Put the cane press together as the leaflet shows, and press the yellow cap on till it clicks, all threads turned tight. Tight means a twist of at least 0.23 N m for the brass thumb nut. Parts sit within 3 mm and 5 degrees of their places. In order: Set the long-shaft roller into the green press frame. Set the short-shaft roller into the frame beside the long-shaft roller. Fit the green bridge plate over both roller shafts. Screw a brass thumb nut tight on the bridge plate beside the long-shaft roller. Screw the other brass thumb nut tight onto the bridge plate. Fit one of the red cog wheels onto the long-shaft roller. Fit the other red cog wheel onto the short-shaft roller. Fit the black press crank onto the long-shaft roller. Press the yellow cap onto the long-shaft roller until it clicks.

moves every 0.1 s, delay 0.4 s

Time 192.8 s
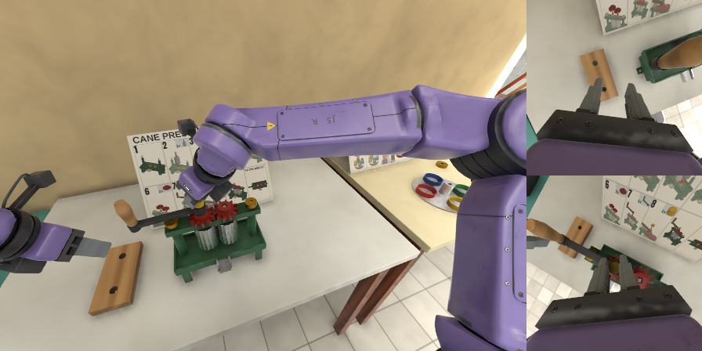C537 R466581333454583532556499583021e573529302 L418594311509589545598500481042e373558214

R501503501
R502501501499500500500
R502498501
hold
R502497501499500500500
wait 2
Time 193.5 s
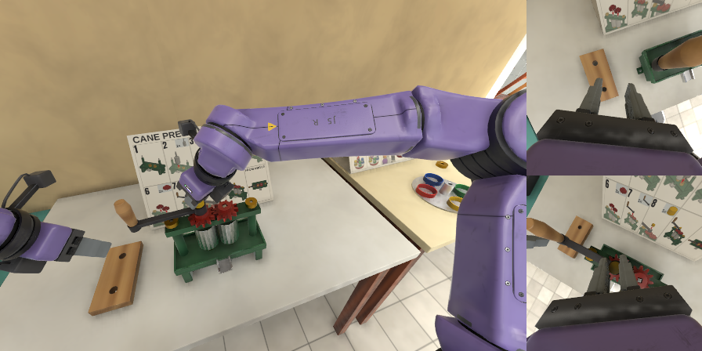C537 R466581332454583532556500583021e574529302 L418594311509589545598500481042e374558214

hold
R501500500
hold
hold
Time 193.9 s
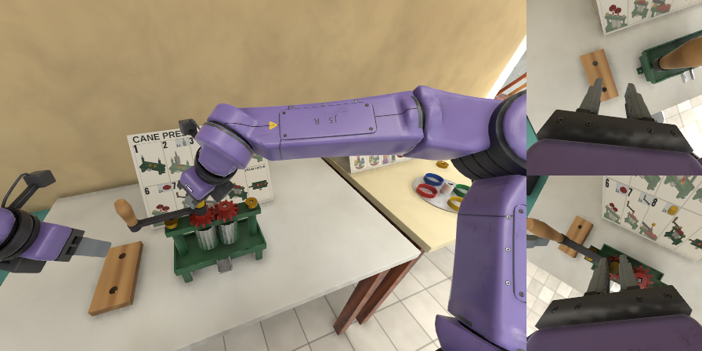C537 R466581332454583531556500583021e574529302 L418594311509589545598500481042e374558214

hold
R500500500
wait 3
R501500500500500500512
hold
hold
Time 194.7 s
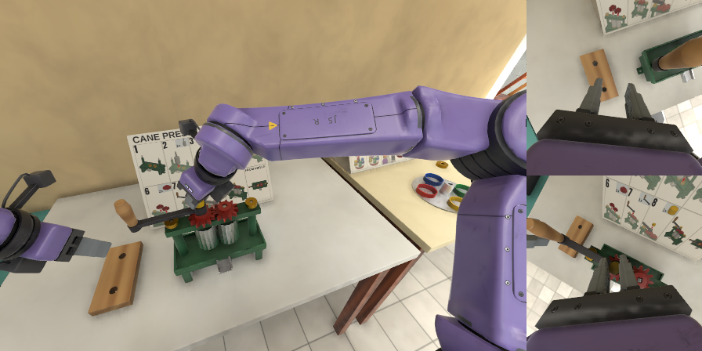C537 R466581332454583531556500583021e574529302 L418594311509589545598500481042e374558214

R502494500
R506485499
R518478494
R534474487
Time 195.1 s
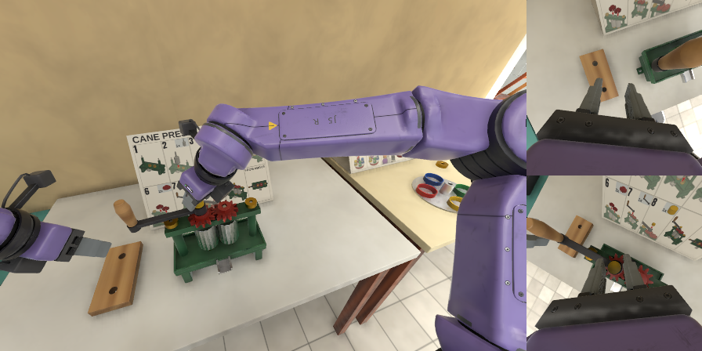C537 R466581332454583531556500583033e574529302 L418594311509589545598500481042e374558214

R548475480
R557476476
R560477475e557517481
R561477475e556525484
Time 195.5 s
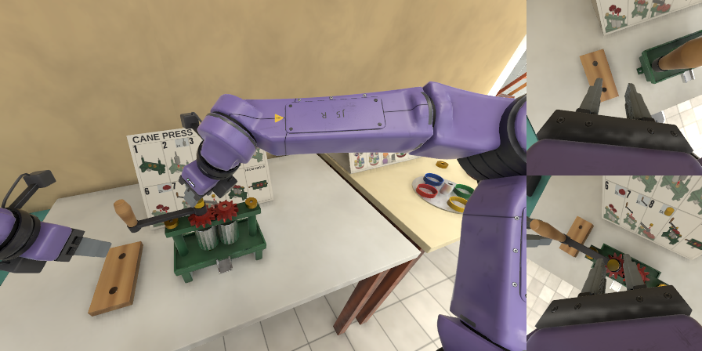C537 R470576331454583531556500583033e578529300 L418594311509589545598500481042e374558214

R557479477e550531490
R551482480e541531492
R541486484e530527495
R530490489e521521497
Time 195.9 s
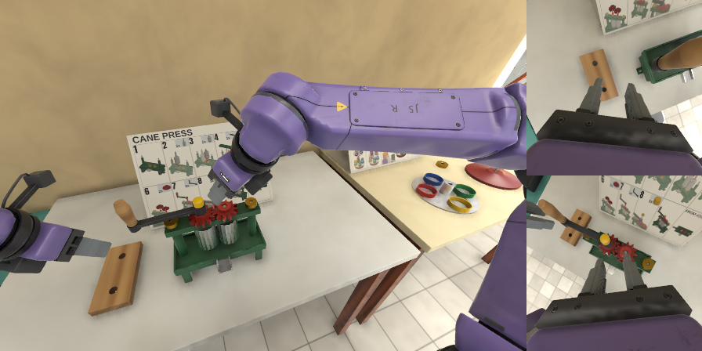C537 R487568324453583531556500583033e595533295 L418594311509589545598500481042e374558214

R519494493
hold
hold
hold
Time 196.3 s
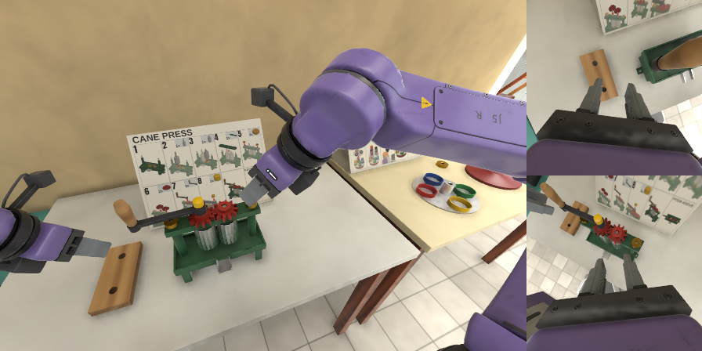C537 R499564319453583531556500583033e604540293 L418594311509589545598500481042e373558214

hold
hold
hold
hold
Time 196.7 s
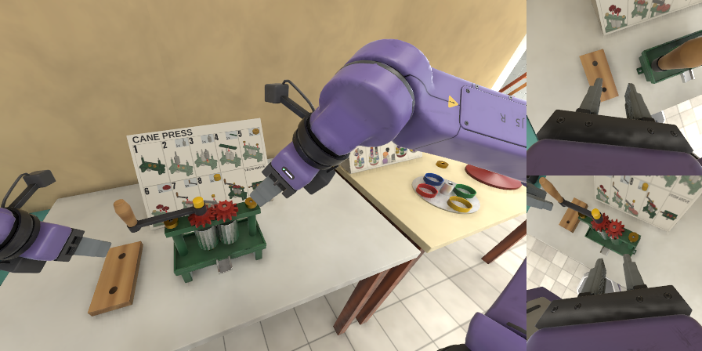C537 R503563318454583531556500583033e608543292 L418594311509589545598500481042e374558214

hold
hold
hold
hold
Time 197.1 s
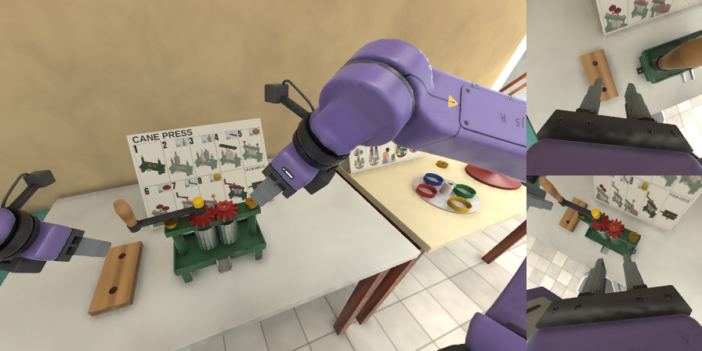C537 R503562318454583531556500583033e608543292 L418594311509589545598500481042e374558214

hold
hold
hold
hold
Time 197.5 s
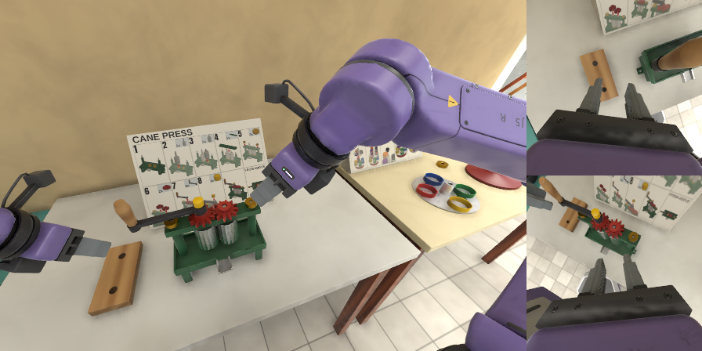C537 R503562318454583531556500583033e608543292 L418594311509589545598500481042e374558214

done
